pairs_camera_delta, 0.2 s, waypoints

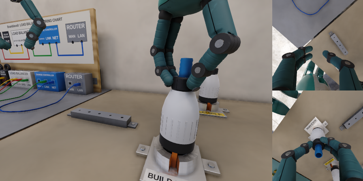R 67 -19 175, 0 97 25, -49 -22 84, 21, tips 0 -20 144, 12 14 145, -12 23 146. L -264 -107 262, 1 97 24, 89 -12 44, 26, tips 0 22 145, 12 -21 147, -12 -21 147. Base. Head 6 14. Camera 1020, 0 -97 -25

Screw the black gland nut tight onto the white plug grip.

R: position x=+0 y=+0 z=+0 rotation rx=+0.0 ry=+5.2 rz=+1.6 grip=-19 thumb thumb_x=+0 thumb_y=+23 thumb_z=-11 index index_x=+0 index_y=-11 index_z=-4 middle middle_x=+0 middle_y=-24 middle_z=-9 | L: position x=+0 y=+0 z=+0 rotation rx=+0.0 ry=+0.0 rz=+0.8 grip=+1 thumb thumb_x=+0 thumb_y=+0 thumb_z=+0 index index_x=+0 index_y=+0 index_z=+0 middle middle_x=+0 middle_y=+0 middle_z=+0 | base forward=+0 left=+0 turn_left=+0.0 | head pan=+0.7 tilt=+0.1
